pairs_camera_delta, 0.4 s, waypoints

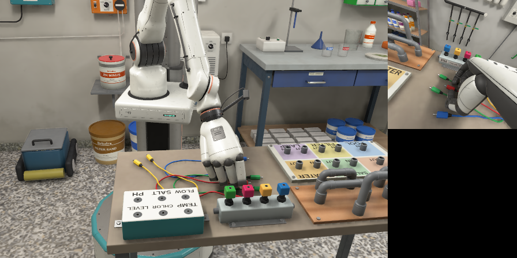R 133 152 941, 31 85 43, 6 44 -90, 6, tips 24 46 154, 25 87 156, 8 62 105, -14 57 94, -30 55 85. Base. Camera 547, 3 -90 -43

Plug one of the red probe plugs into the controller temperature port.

position x=+1 y=+8 z=+4 rotation rx=-0.2 ry=+0.1 rz=-0.1 grip=+1 thumb thumb_x=+0 thumb_y=+0 thumb_z=+0 index index_x=-1 index_y=+0 index_z=+0 middle middle_x=+0 middle_y=+0 middle_z=+0 ring ring_x=+0 ring_y=+0 ring_z=+0 little little_x=+0 little_y=+0 little_z=+0 | base forward=+0 left=+0 turn_left=+0.0
